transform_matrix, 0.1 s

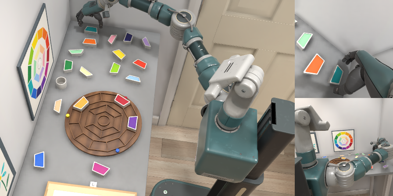R 657 -551 53, 1 -9 -100, 100 9 0, 76, tips 15 1 125, 24 92 126, 7 92 126, -10 40 66, -21 39 59. Base. Camera 286 638 1181, 2 -60 -80, -98 -19 11
matrix: -0.085 0.996 0.013 0.657 0.992 0.086 -0.091 -0.551 -0.092 0.005 -0.996 0.053; gripper: 0.076; thumb: 0.015 0.001 0.125; index: 0.024 0.092 0.126; middle: 0.007 0.092 0.126; ring: -0.010 0.040 0.066; little: -0.021 0.039 0.059
base: 0.000 0.000 0.000

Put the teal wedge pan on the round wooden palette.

matrix: -0.085 0.996 0.012 0.656 0.992 0.086 -0.091 -0.552 -0.092 0.004 -0.996 0.042; gripper: 0.068; thumb: 0.015 0.004 0.125; index: 0.024 0.088 0.126; middle: 0.007 0.087 0.126
